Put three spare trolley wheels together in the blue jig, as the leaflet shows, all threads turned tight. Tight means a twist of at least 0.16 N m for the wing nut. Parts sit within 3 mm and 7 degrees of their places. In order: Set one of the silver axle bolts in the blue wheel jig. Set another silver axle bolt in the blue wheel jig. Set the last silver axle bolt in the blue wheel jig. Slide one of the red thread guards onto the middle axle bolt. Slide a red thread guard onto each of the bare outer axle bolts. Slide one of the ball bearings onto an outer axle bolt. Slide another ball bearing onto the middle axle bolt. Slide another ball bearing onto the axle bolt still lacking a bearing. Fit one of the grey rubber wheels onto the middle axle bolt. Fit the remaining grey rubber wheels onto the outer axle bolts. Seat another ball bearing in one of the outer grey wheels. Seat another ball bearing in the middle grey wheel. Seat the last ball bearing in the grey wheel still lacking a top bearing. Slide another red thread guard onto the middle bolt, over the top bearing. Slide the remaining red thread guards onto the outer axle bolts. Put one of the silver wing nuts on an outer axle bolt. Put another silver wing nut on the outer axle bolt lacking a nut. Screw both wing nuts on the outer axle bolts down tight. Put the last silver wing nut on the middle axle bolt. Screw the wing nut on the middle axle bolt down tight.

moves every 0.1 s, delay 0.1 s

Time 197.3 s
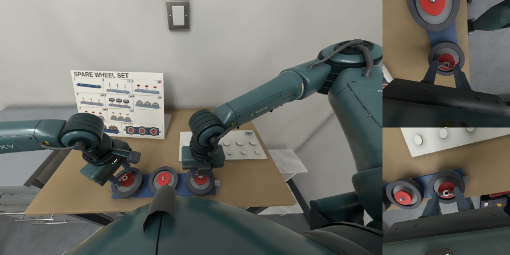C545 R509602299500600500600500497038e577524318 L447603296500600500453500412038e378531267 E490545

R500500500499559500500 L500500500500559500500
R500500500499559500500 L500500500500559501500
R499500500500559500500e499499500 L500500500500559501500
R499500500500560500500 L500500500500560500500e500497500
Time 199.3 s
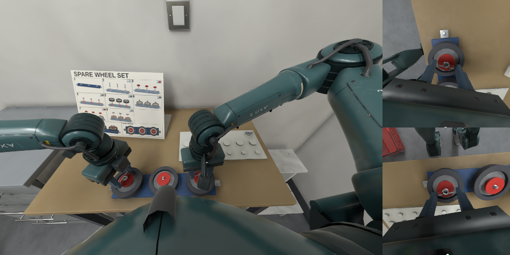C545 R509602299500600500402500482046e577524318 L447603296500600500527500596046e379529268 E490545

R501500500500471500500 L500500500500472500500
R500500500500454500500 L500500500500455500500e500499500
R500500500500448501500e500498499 L500500500500449500500
R500500500500448501500 L500500500500448500500
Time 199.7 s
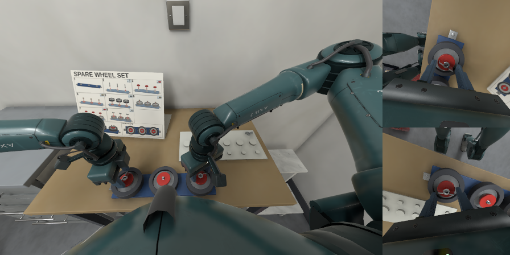C545 R509602299500600500421500438046e577524318 L447603296500600500480500598046e379529268 E490545

R500500500500448500500 L500500500500447500500
R500500500500447500500 L500500500500448500500e500500500
R500500500500447500500 L500500500500448500500
R500500500500456500500 L500500500500456500500
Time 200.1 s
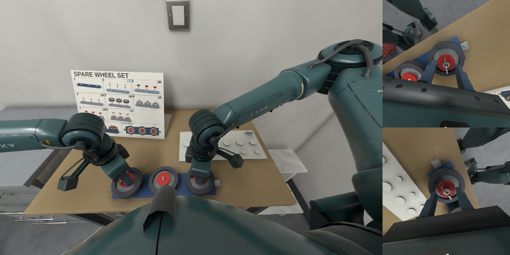C545 R509602299500600500489500401046e578524318 L447603296500600500416500555046e379530268 E490545

R500500500500476500500 L499500500500476500500
hold
hold
R500500500500500501460 L501500500500500500460
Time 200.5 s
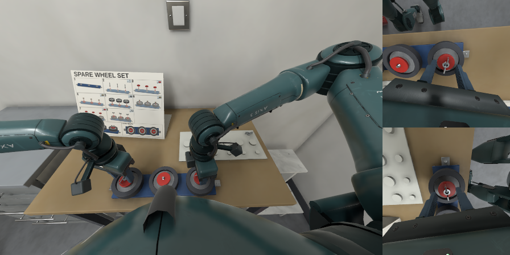C545 R509602299501600500521500402046e577525319 L447603296500600500403500526046e379530268 E490545

R500500500500500500460 L501500500500500500460
R500500500500500500460 L500500500500500500460
R499500500500500500463 L499500500500501500463
L500500500
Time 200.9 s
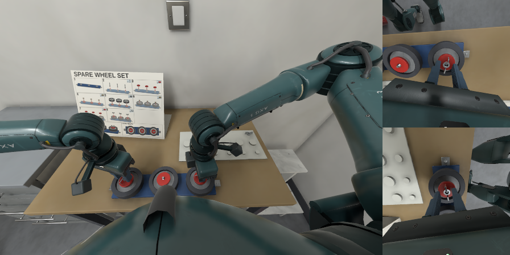C545 R509602299500600500521500402023e578525318 L447603296500600500403500526023e379530268 E490545

R500500500
hold
hold
R500500500500501500500 L500500500500501500500
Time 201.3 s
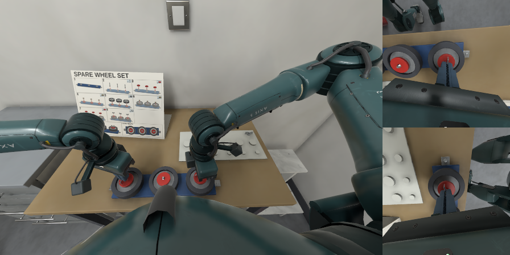C545 R509602299500600500521500402003e578525318 L447603296500600500404500527003e379530268 E490545

R500500500500512500500e498495499 L500500500500519500500
R500500500500527500500 L500500500500542500500e500496500
R500500500500534500500 L500500500500555500500
R500500501500535500500 L500500500500558500500
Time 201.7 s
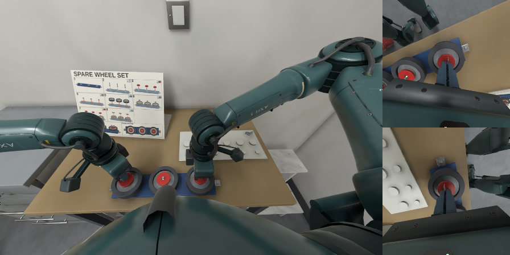C545 R509602299500600500494500400003e577524318 L447603296500600500422500563003e379530268 E490545

R500500500500536500500 L500500500500558500500e500499500
R500500500500536500500 L500500500500557500500
R500500500500535500500 L500501500500557500500
R500500500500535500500 L500501500500558500500e500498500
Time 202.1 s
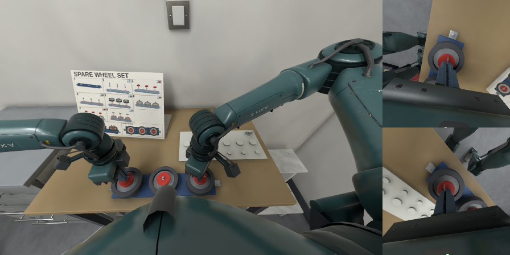C545 R509602299500600500444500417003e577524318 L447603296500600500499500600003e379529268 E490545

R500500500500536500500 L500501500500558500500
R500500500500536500500 L500501500500557500500
R499500500500535500500e499498500 L500501500500557500500e500498500
R499500500500536500500 L500501500500558500500
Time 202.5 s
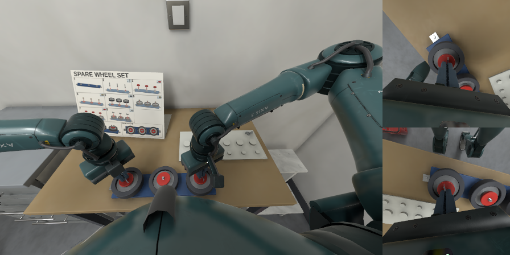C545 R509602299500600500409500458003e578525318 L447602296500600500576500565003e379529268 E490545

R500500501499536500500 L500501500500558500500
R500501501499535500500 L500501500500557500500e500498500
R500501500500537500500 L500501500500552500500
R500501500500538499500e497497500 L500501500500544500500
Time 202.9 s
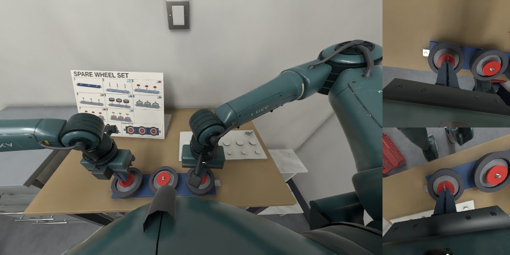C545 R509602299500600500401500511003e578525318 L447603296500600500599500485003e379528268 E490545

R500501500500533500500 L500501501500534500500
R499501500500525500500 L500501501500525500500
R499501500500515500500 L500501500500515500500
hold
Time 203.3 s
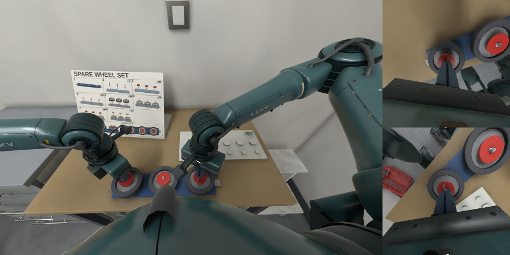C545 R509602299501600500414500551003e577524318 L447602296500600500582500443003e379528268 E490545

hold
R500501500499501501540 L500501500500500500540
R500501500499501501540 L500501500500500500540
R500500500500500500540 L500500501500500500540
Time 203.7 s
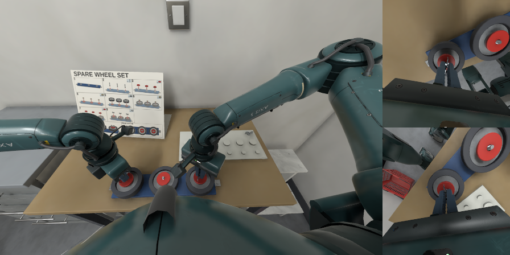C545 R509602299500600500416500554010e577524318 L447603296500600500581500441012e379528268 E490545

R500500500500500500533
R500500500500500500500 L500500500
hold
hold
